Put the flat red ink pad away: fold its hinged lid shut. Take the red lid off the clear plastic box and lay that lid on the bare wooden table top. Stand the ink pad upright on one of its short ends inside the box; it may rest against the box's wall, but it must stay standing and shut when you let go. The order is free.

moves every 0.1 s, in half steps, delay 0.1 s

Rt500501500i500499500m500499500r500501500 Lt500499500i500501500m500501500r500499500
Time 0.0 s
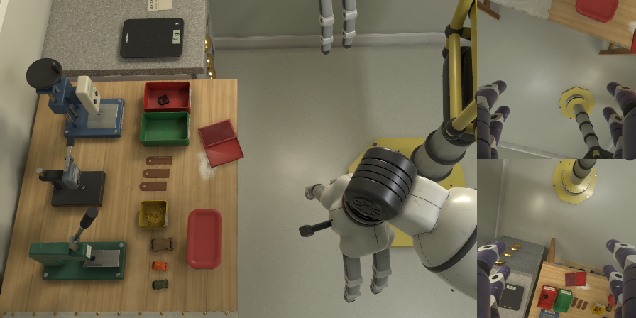C566 R550745465500600500529500404202t529383735i529616735m471616735r471384735e618683559 L553750311500600500471500596202t529617735i529383734m471383734r471617734e654697259

R492504493499488502500t500512500i500488500m500488500r500512500 L493508501500502504500t500489500i500511500m500511500r500489500
R478510480497470503500 L481522505499504513500t500490503i500514505m500514505r500486505
R462520465493446506500t500510499i500490499m500490499r500510499 L465540507498506521500t500497500i500503500m500503500r500497500
R448528453492428510500t500506499i500490499m500490499r500510499 L451552508497508529500t500500499i500501499m500501499r500499499
R444532447493420512500t500505500i500489500m500489500r500511500 L445558513499510534500t500501498i500498497m500498497r500502497
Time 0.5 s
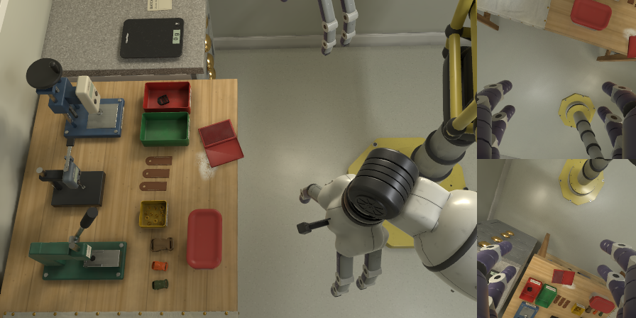C566 R543748459497600496561498421176t529398734i529600735m471600735r471400734e610690557 L546757313487599498475498597190t529608735i529393736m471393736r471607736e655701255

R441530444492416514500t500506500i500488500m500488500r500512500 L443562514500512537500t500498500i500501499m500501499r500499499
R441530444493416517500t500508500i500488500m500488500r500513500 L442564511500512539500t500489502i500515503m500515503r500485503
R438530445494416519500t500508500i500488500m500488500r500512500 L441566513500512539500t500476504i500535505m500535505r500465505
R441530444496418522500t500508500i500488500m500488500r500512500e463544481 L441566513500510539500t500495501i500508502m500508502r500492502
R441528444497418525500t500508500i500488500m500488500r500512500e468540483 L442566511500512539500t500511497i500485496m500485496r500515496
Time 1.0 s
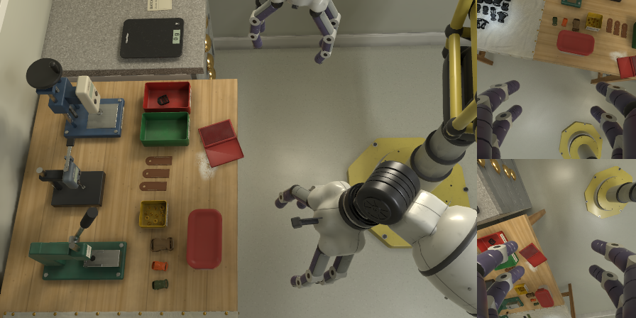C566 R527756444491599486599507486145t529410734i529581734m471581734r471419734e597704551 L529773316458591498485495599149t529591738i529417739m471417739r471583739e656717245

R440526446498418527500t500509500i500495500m500495500r500505500 L441566513499512540500
R440526446497420529500t500510500i500495500m500495500r500505500 L441564513499512540500t500507498
R440526446499422530500t500510500 L441566513500512539500
R443526449501426529500t500499500i500498500m500498500r500502500 L444562512500512537500i500498500m500498500r500502500
R445522448503426531500t500509500i500481499m500481499r500519499 L445562514500512537500e495614470
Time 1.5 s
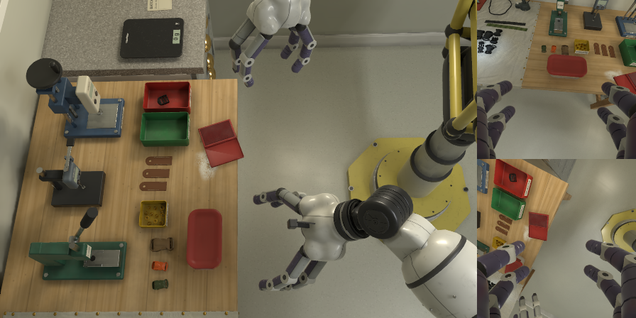C566 R512762430484596477579527556124t529423734i529573734m471573734r471427734e588716543 L513789319432573502497494600186t529606734i529395734m471395734r471605734e653745234

R444522447502426533500t500504500i500499500m500499500r500501500 L442564516500510537500e507572481
R444522452504426534500t500505500 L442562516498510538500
R444522452506428535500 L443562514498512536500
R444522447505428536500 L444564512498512536500
R443520449506426539500 L445562513498512536500
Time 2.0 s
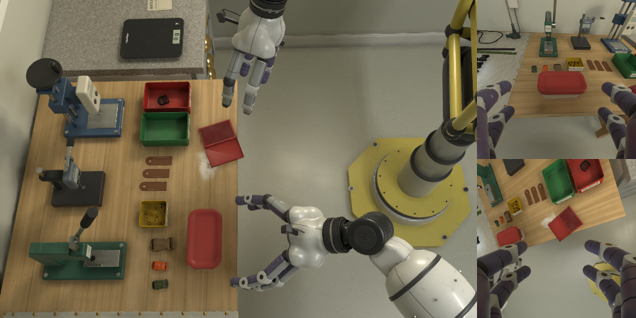C566 R497768416478592467516536592118t529428734i529571734m471571734r471429734e583726534 L496804322413549508507496600187t529606734i529394734m471394734r471606734e652759231

R444520452508430540500 L452560513498510532500e484554496
R456518459506448533500 L467542508500506522500e489544496
R471510471505464526500 L483522506499504513500e492524499
R476504480503472520500 L490510503499502508500e496518499
R476506480503472520500 L489512500500502506500e496528499
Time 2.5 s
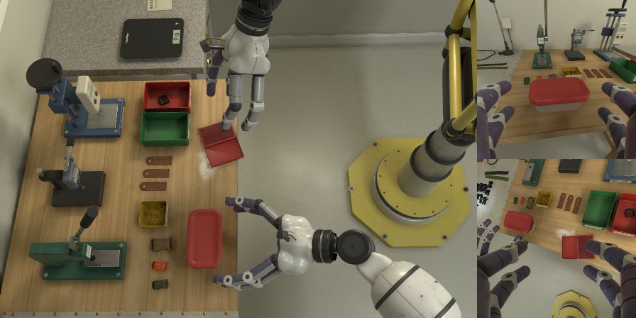C566 R487771407472588461463528589118t529428734i529571734m471571734r471429734e580733527 L488812324407533513513500599187t529606734i529394734m471394734r471606734e649769230

R466512471506464524500 L489512500500502506500e499524497
R455516461510446534500 L495506502e498514499
R451516456512440539500
R458516459511450537500
R470508473506466528500
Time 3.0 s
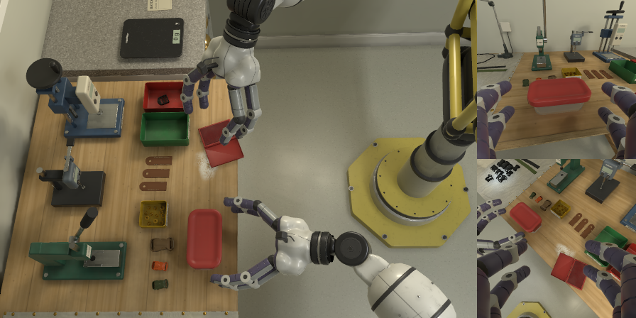C566 R476775397468584455424506564118t529428734i529572734m471572734r471429734e578739519 L487814324406531513514500599187t529606734i529394734m471394734r471606734e649772230

R486502488503486514500
R494500498
R500500500499502502500
hold
hold
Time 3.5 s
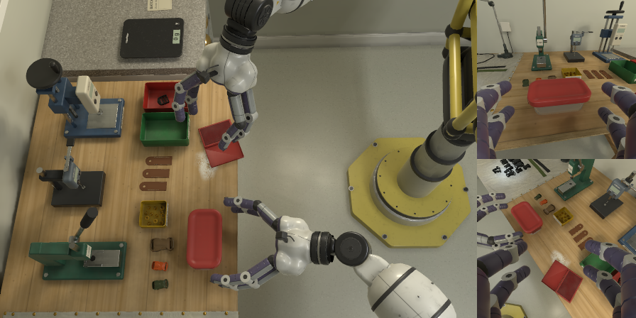C566 R474775395466582454419500559118t529428734i529572734m471572734r471429734e578740518 L487814324406531513514500599187t529606734i529394734m471394734r471606734e649772230

L487508510501494498500
L471518519501486498500
L451526526499484497500
L438524520499486497500
L443516514500492500500
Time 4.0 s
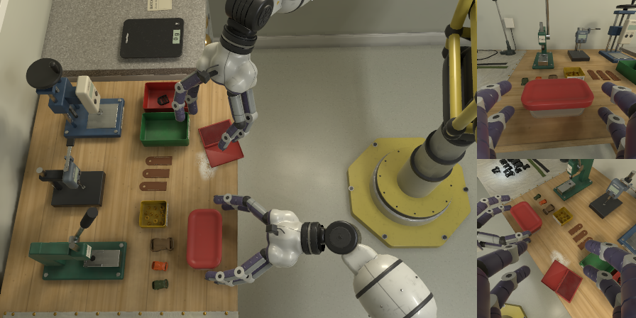C566 R474775396466582454419500559118t529428734i529572734m471572734r471429734e578740518 L478818328406533505505500600187t529606734i529394735m471394735r471606734e634789234

L457510506
L476506501
hold
hold
hold
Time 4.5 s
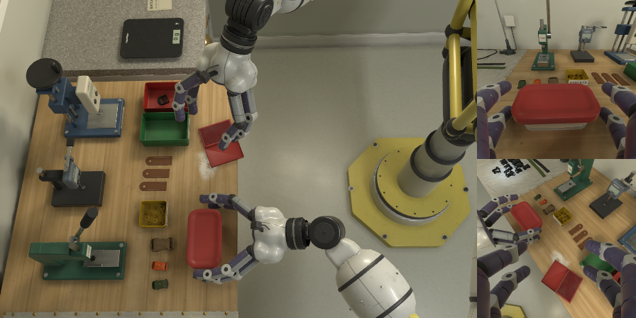C566 R474775395466582454419500559118t529428734i529572734m471572734r471429734e578740518 L472819329406533504504500600187t529606734i529394735m471394735r471606734e629795237

L498500499m500508501r500492501
Lm500520504r500480504
Lm500520504r500480504
Lm500520503r500480503
Lm500520502r500480502
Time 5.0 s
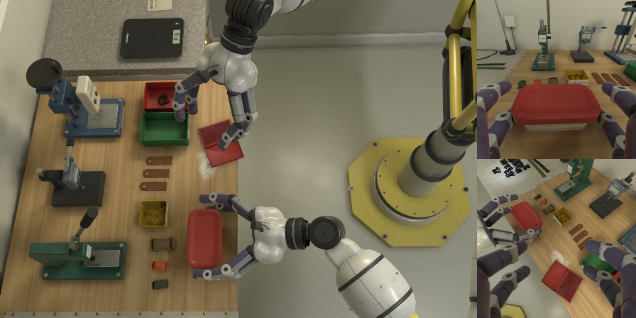C566 R474775395466582454419500559118t529428734i529572734m471572734r471429734e578740519 L472819329405532504504500600186t529606735i529394735m471414738r471586738e629795237

Lm500520501r500480501
Lm500520501r500480501
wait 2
L501480509
R502498501501502498500 L503458520500502500500
R504496501503502497500 L504446543500508500500
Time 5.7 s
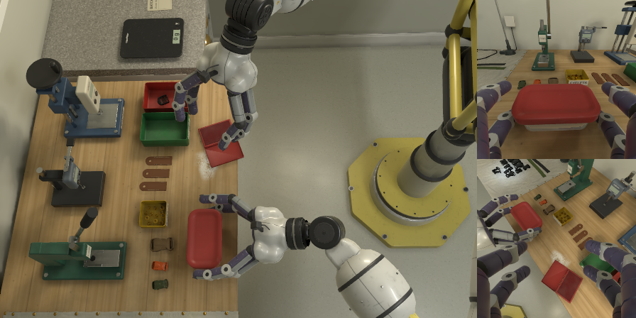C566 R474775395466582454419500559118t529428734i529572734m471572734r471429734e578740518 L472817330405532504504500600186t529606735i529394735m471415738r471585738e628795237

R506496502503502497500 L509454564501514498500
R504498501503504497500 L511470586500524500500e479504509
R501498503503504497500 L514484598500530500500e485502505
R504496501503504497500 L517494604501534503500e487504506
R504498500505504498500 L518496606502536501500
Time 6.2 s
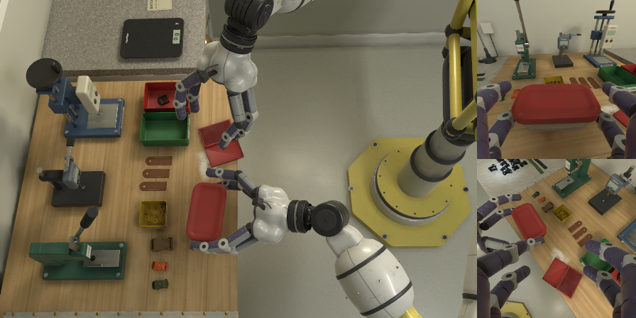C566 R475774396467584457421501561118t529428734i529572734m471572734r471429734e579738515 L475809350408533521522501598186t529606735i529394735m471415738r471585738e622797240

R501496503505504498500 L516498605502536501500
R503494503 L516494605502536501500
R506496502503502497500 L518496606502538501500
R503498503505504498500 L516496605502536501500
R502496501505504498500 L515496601502536501500
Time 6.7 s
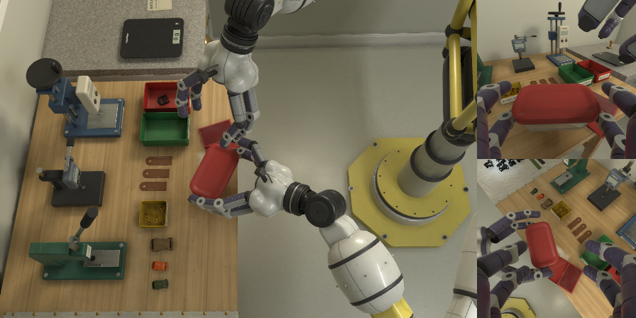C566 R476774397468587461423500564118t529428734i529572734m471572734r471429734e580736511 L479808379419533548551501586186t529606735i529394735m471415738r471585738e614801245

R504496501503504497500 L516498599502534501500e457504526
L512496578502526501500
R502500501503502499500 L509498558503520499500
L503500529501512498500
hold
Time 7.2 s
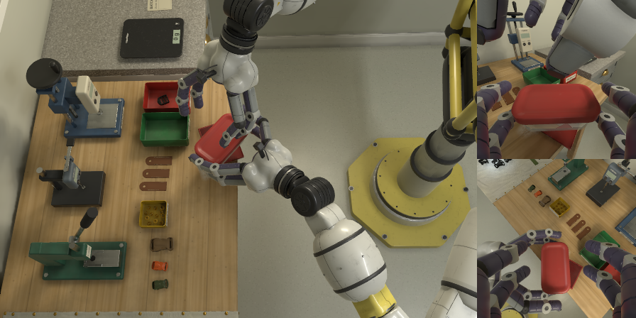C566 R477773398469588464425500566118t529428734i529572734m471572734r471429734e582735507 L483807401432533565569500572186t529606735i529394735m471415738r471585738e605802250

hold
R499498502 L501500498
hold
hold
R500522500
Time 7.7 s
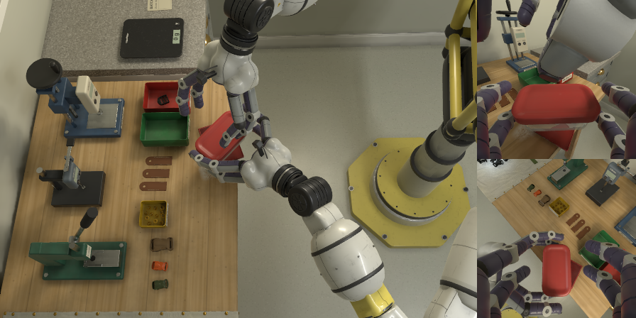C566 R477773398469588465425500566118t529428734i529572734m471572734r471429734e582735507 L483807401432533566570500572186t529606735i529394735m471415738r471585738e605802250

R498546499
R497574497
R495588496
R500592496498500499500
R498582499
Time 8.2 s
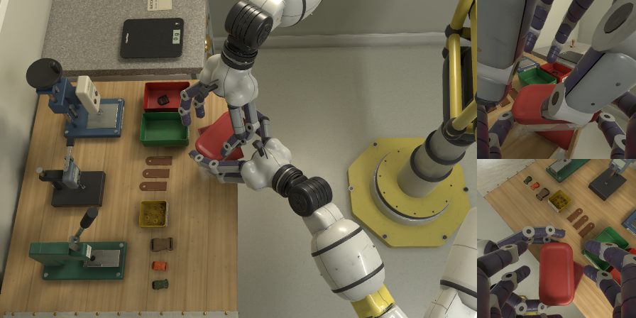C566 R476791397469588465425499566118t529428734i529572734m471572734r471429734e578743513 L483807401432533566570500572186t529606735i529394735m471415738r471585738e605802250

R500562500
R502546501
R499526502
hold
L500500500
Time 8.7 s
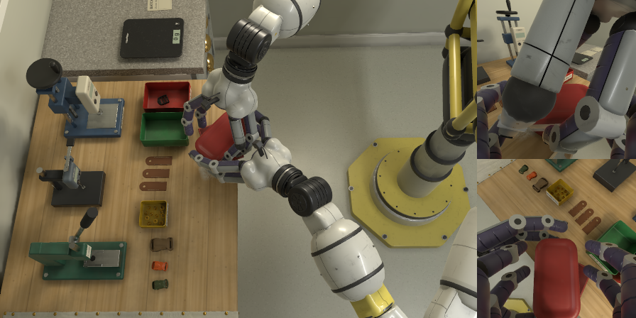C566 R476802397469588464425500566118t529428734i529572734m471572734r471429734e576749516 L483807401432533566570500572186t529606735i529394735m471415738r471585738e605802250

hold
Rt500506500i500494500m500494500r500506500
Rt500512500i500488500m500488500r500512500
R501502498t500512500i500488500m500488500r500512500
Rt500512500i500488500m500488500r500512500
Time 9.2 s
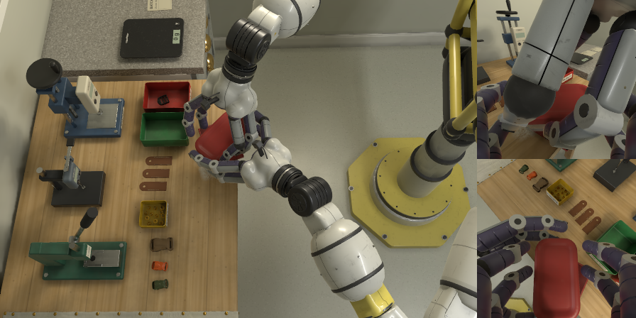C566 R476802397469588464425500566097t529439735i529562734m471562734r471439734e576749516 L483807401432533566570500572186t529606735i529394735m471415738r471585738e605802250

Rt500505500i500495500m500495500r500504500
Rt500505499i500490499m500489499r500511499
Rt500515497i500475495m500471495r500529495
Rt500527493i500459489m500454488r500546488
Rt500526492i500463488m500449485r500551485
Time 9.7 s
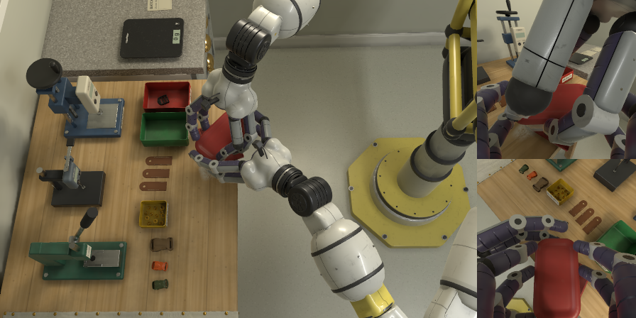C566 R476802397469588464425500566045t529461731i529531729m471558734r471442734e576749516 L483807401432533566570500572186t529606735i529394735m471415738r471585738e605802250

Rt500489503i500519505m500491500r500509500
Rt500479507m500490500r500510500
Ri500529508m500488500r500512500
Rm500486499r500514499
R498500499m500484499r500516499
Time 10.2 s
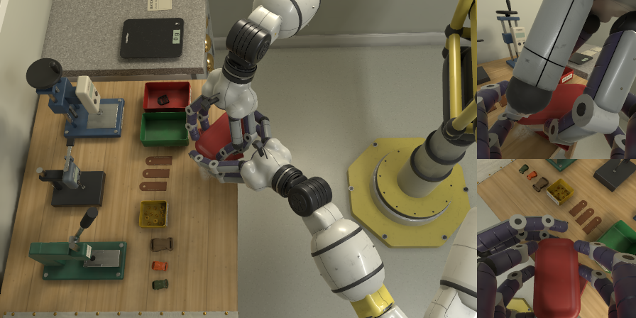C566 R476802397469588464425500566074t529450735i529549734m471559735r471441735e576749516 L483807401432533566570500572186t529606735i529394735m471415738r471585738e605802250

Rm500483498r500518498
Rm500481498r500519498
Rm500480497r500521497
Rm500478497r500522497
Rm500477497r500524497
R500500500m500475496r500526496
R500498500m500474496r500527496
R500494500m500472495r500529495
R500490500m500471495r500530495
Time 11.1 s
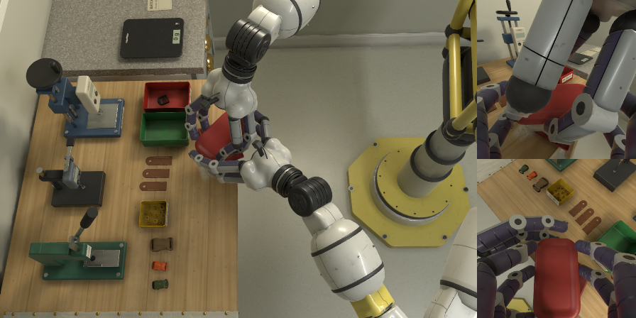C566 R476801397469588465425500566074t529450735i529550734m471558735r471441736e576749516 L483807401432533566570500572186t529606735i529394735m471415738r471585738e605802250

R500488500m500469494r500531494
R500486500m500468494r500533494 L500502500500500500500
R500484500m500466493r500534493
R500484500m500465493r500536492
R500484500m500463492r500537492
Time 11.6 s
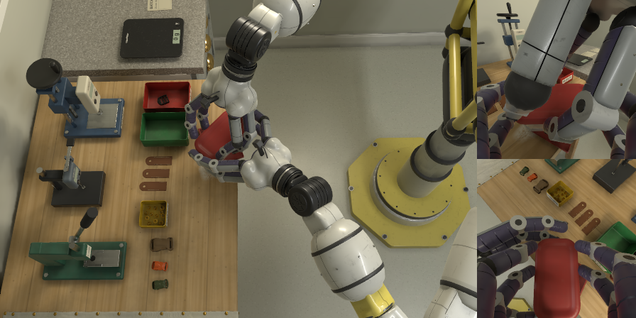C566 R476799397469588464425500566074t529450735i529550734m471558736r471442736e576748516 L483805401432532566570501572186t529606735i529394735m471415738r471584738e605802250

R500484500m500462492r500538491
R500490500m500461491r500540491
Rm500459491r500541490
R500500500m500458490r500542489
Rm500457489r500544489
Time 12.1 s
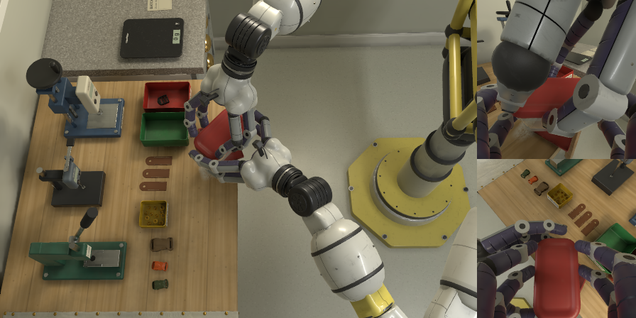C566 R476797397469588464425500566074t529450735i529550734m471558735r471442735e577746515 L483807401432533566570500572186t529606735i529394735m471415738r471585738e605802250

Rm500455489r500545488
R499496502m500454488r500546488
R497478503m500452487r500547487
R496456505m500451487r500548486
R495436507m500450486r500550486
R493432512m500449485r500551485 L501500496
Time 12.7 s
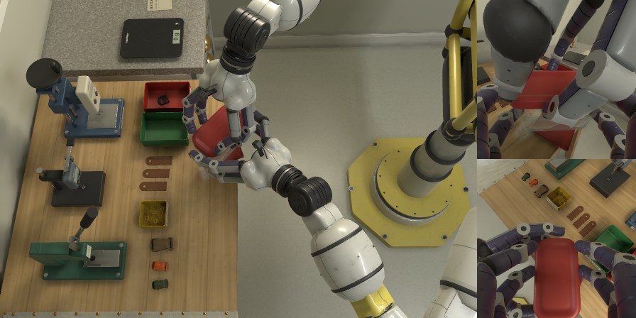C566 R475789398469588464425500566074t529450735i529550734m471558735r471442735e578743513 L483807401432533566570500572186t529606735i529394735m471415738r471585738e605802250

R491446539502494501500m500447485r500552485 L497502480500494500500
R490464569502488501500m500446484r500553484 L495504459500486500500
R490484600500484500500m500445484r500554484 L491504436500478500500
R493500609498480499500m500444483r500555483 L490504418500474500500
R491510613498478499500 L486506406500470500500
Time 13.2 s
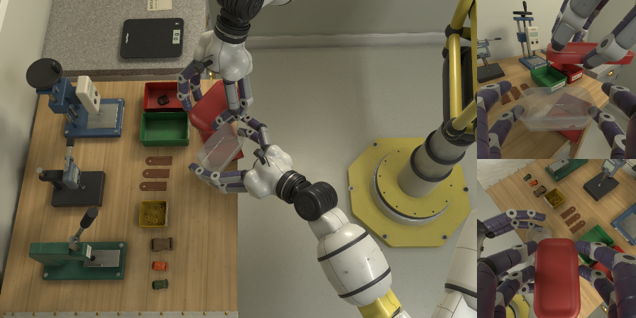C566 R473781416472588462418499557075t529450735i529550734m471558735r471442735e577741527 L481808388424533556559500580186t529606735i529394735m471415738r471585738e612801245

R491512615499478497500 L485506403500468500500
R492512617500478496500 L483504403500468500500e537484478
R492512615500478496500 L484506401498468499500e530482484
R493510609501480496500 L485508403498468499500e524486488
R492512605501482496500 L485506403497466501500e522492487
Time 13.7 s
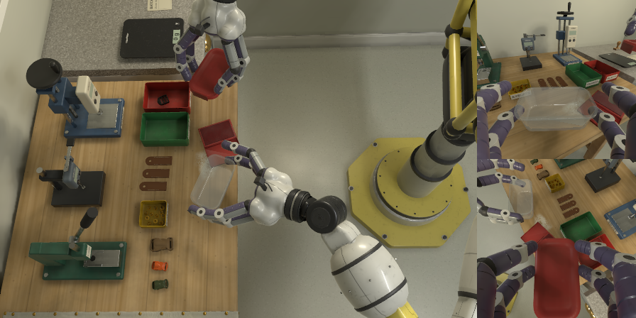C566 R472783444480587456409499541075t529450735i529550734m471558735r471442735e577747550 L477809362412533534536499593186t529606735i529394735m471415738r471585738e622797240

R494510584501484496500 L483506403497466501500e516492491
R497508561501488496500 L483506403498466499500
R499506530 L484510405500468500500
L486518412500472500500
L489532426498480499500
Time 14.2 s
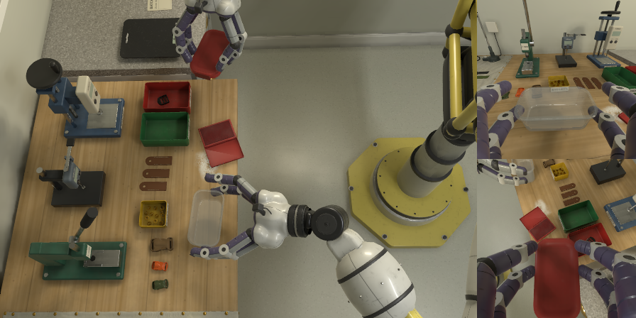C566 R471784458485587454405501532075t529450735i529550734m471558735r471442735e577749556 L473812336406532509510499600186t529606735i529394735m471415738r471585738e627795238

L495540448497488501500
R499500502502500501500 L499540471
L500528489
L501516498
hold
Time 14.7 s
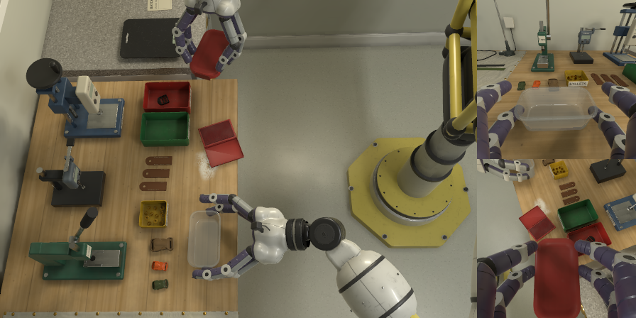C566 R471784458485588455405500532075t529450735i529550734m471558735r471442735e577749556 L472819329405532505505500600186t529606735i529394735m471415738r471585738e630794236

L500500500499498497500
hold
hold
L500500500t500490500i500505500m500487496r500513496
hold
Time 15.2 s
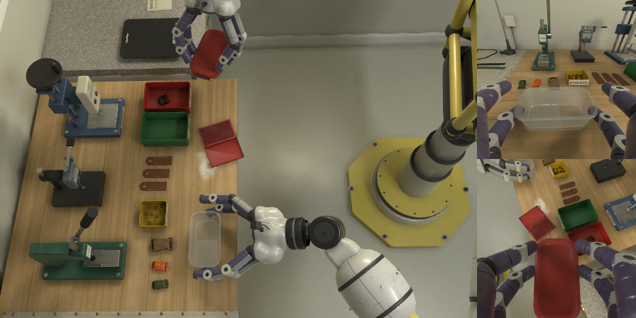C566 R471784458485588455405500532075t529450735i529550734m471558735r471442735e577749556 L472820329406533504504500600182t529603735i529396735m471414738r471586738e629795237

Li500505500
Li500505500
L504498500i500505500
L522488498m500502500r500499500
L542476497m500502500
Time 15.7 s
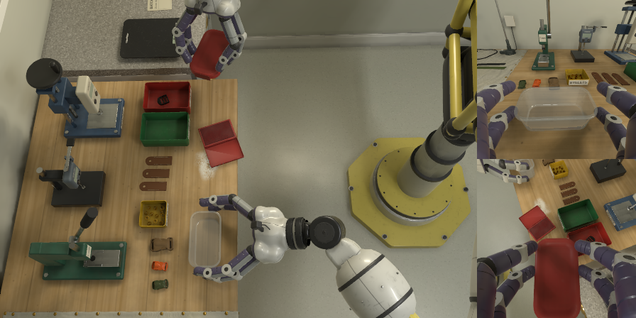C566 R471784458485588455405500532075t529450735i529550734m471558735r471442735e577749556 L473819329406533503504500600167t529596735i529404735m471403735r471597735e630794236

L564462502
L573460512501498498500
L560470544501494496500
L538482578501492492500
L515496592502490490500e382598558
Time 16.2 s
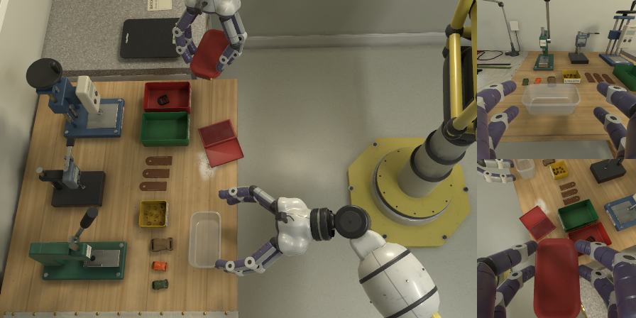C566 R471784458485588455405500532075t529450735i529550734m471558735r471442735e577749556 L488811336406535501501499600166t529596735i529404735m471404734r471596735e630792236

L506500593501488492500e365600577
L503500590500488494500
L500502591500488494500
L500504592501488492500
L500504597501488492500
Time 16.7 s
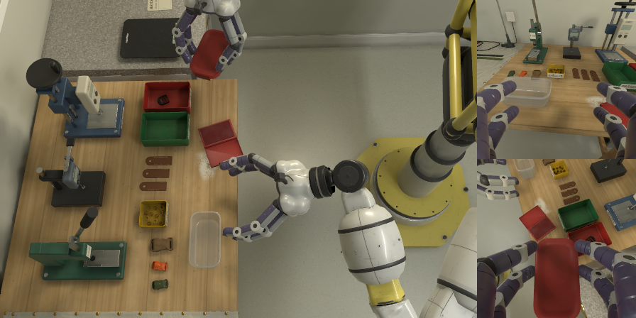C566 R471784458485588455405500532075t529450735i529550734m471558735r471442735e577749555 L490811358409541493491498600166t529596735i529404735m471404735r471596735e599813257

R502500501 L502502598499488491500
L503502600499488491500
L503502607499486491500
L502504607501486492500
L504502588500488494500e423490611
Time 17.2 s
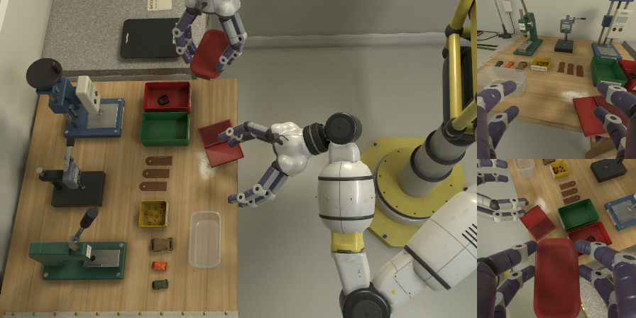C566 R471784458485588455405501532075t529450735i529550734m471558735r471442735e577749555 L491812383414548484481499598166t529596735i529404735m471404735r471596735e571822290

L502502565500492494500e442450563
L502500548e457414528
L501500546502498494500e461394517
L501500546503498493500e463388522
L502500555504496491500e462388536
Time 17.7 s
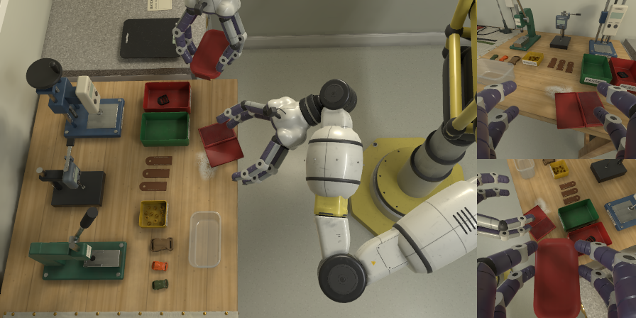C566 R471784458485588455405500532075t529450735i529550734m471558735r471442735e577749556 L491813397416550478474499597166t529596735i529404735m471404735r471596735e558801302

L501502561502496490500e463390550
L502500565502494490500e465396561
L503500562502494490500e472414560
L503500557504496491500e480432556
L500498537503498493500e489458532
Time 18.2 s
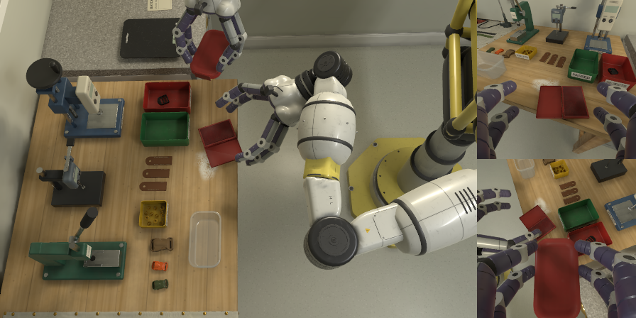C566 R471784458485588455405500532075t529450735i529550734m471558735r471442735e577749556 L492813413420554472467500594166t529596735i529404735m471404735r471596735e550777319

hold
L499500502
hold
hold
hold
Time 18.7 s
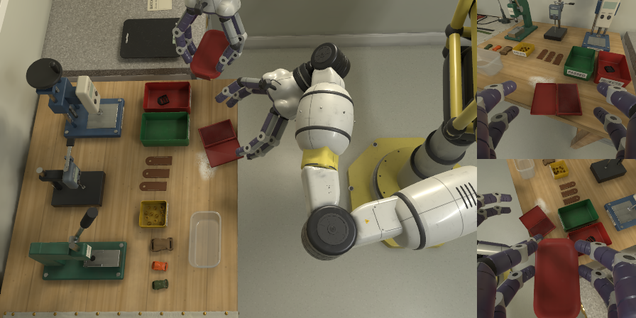C566 R471784458485588455405500532075t529450735i529550734m471558735r471442735e577749556 L492813415422556473467500595166t529596735i529404735m471404735r471596735e549775320

hold
L496502499i500501500m500501500r500499500
L481512494t500496500i500505500m500505500r500495500e503484488
L464524488e506468479
L453532483t500499500i500501500m500501500r500499500e509454478
L454536481t500493501i500512501m500512501r500488501e510448480
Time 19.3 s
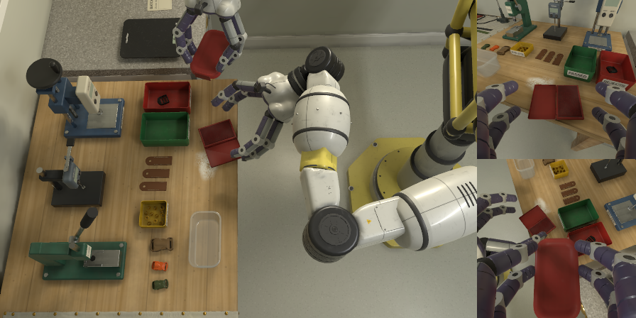C566 R471784458485588455405500532075t529450735i529550734m471558735r471442735e577749556 L485817413421555472467500594159t529593735i529408735m471408734r471592735e550770318

L467540487t500498500i500501500m500501500r500499500e509456484
L478534491t500493501i500512501m500512501r500488501e507462494
L493518497t500502499i500495499m500495499r500505499e505476493
Le503492493
L500502500i500493499m500493499
